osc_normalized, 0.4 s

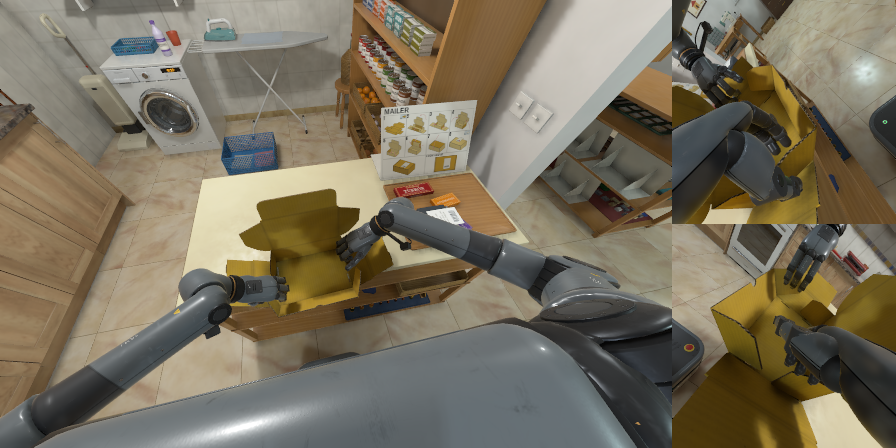R 441 -155 906, 2 1 -100, -2 100 1, 0, tips 67 95 79, 27 73 101, 6 75 107, -15 71 101. L 356 132 911, 15 1 -99, -4 100 1, 40, tips 17 -19 124, 26 -75 124, 6 -75 125, -15 -75 121. Base. Head -12 55. Camera 119 -15 1580, 56 -12 -82, -21 -98 0

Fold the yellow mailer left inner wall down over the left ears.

[0.000, 0.000, 0.000, 0.000, 0.000, 0.000, 1.00, 0.000, 0.000, 0.000, 0.000, 0.000, 0.000, 0.000, 0.000, 0.000, 0.000, 0.000, 0.000, 0.003, -0.008, -0.010, 0.000, 0.000, 0.000, 0.25, 0.000, -0.019, -0.002, -0.002, 0.013, 0.000, 0.000, 0.020, 0.000, 0.000, 0.021, -0.001, 0.000, 0.000, 0.000, 0.000, 0.000]
